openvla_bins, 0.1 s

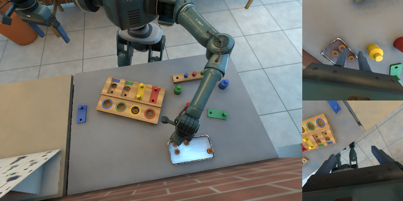R -401 -265 571, 3 39 92, -96 -25 13, 110. L 135 167 655, 6 42 91, 66 -70 28, 33. Base. Camera 728, -3 -39 -92

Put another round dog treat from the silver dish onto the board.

128 128 128 128 128 128 255 135 133 129 131 128 131 77 128 128 128
